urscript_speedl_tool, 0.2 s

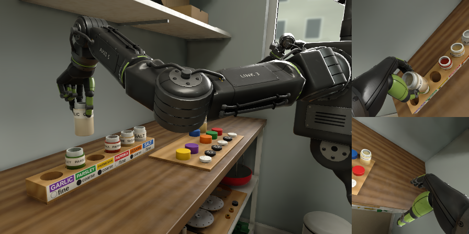R 426 77 1244, 1 100 0, -70 0 71, 96, tips 15 -12 123, 21 106 124, 4 106 125, -13 107 122, -28 104 102. L -254 127 667, 0 100 0, 71 0 -70, 43, tips 16 -16 124, 24 -75 125, 6 -74 125, -10 -42 56, -22 -41 51. Base. Camera 333, 0 21 98, 100 -2 0

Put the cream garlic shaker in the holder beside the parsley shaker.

speedl(in_tool([0.002, 0.000, -0.001, 0.00, 0.00, 0.00]), a=5) # right
rq_move(0) # right
set_thumb([0.000, 0.000, 0.000]) # right
set_index([0.000, 0.000, 0.000]) # right
set_middle([0.000, 0.000, 0.000]) # right
set_ring([0.000, 0.000, 0.000]) # right
set_little([0.000, 0.000, 0.000]) # right
speedl(in_tool([-0.214, 0.016, -0.002, 0.03, 0.00, -0.03]), a=5) # left
rq_move(178) # left
set_thumb([0.000, 0.000, 0.000]) # left
set_index([0.000, 0.000, 0.000]) # left
set_middle([0.000, 0.000, 0.000]) # left
set_ring([0.000, 0.000, 0.000]) # left
set_little([0.000, 0.000, 0.000]) # left
set_base([0.000, 0.000, 0.00])
